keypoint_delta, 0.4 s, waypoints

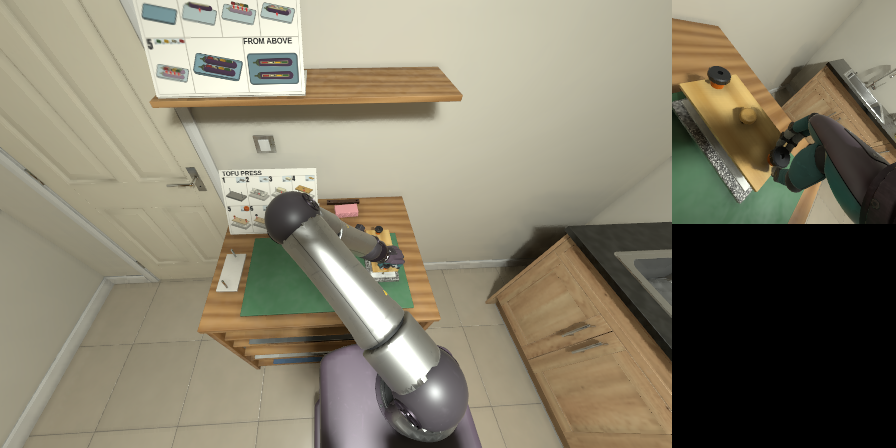R 195 817 475, 0 100 1, 90 0 43, 26, tips 14 24 124, 23 66 125, 5 64 125, -10 43 56, -22 42 51. Base. Camera 934, 0 77 64, 100 0 0

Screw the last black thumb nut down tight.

R499498500518501537484501461t504522494i499491497m500493497r500500500l501499500 B500500500
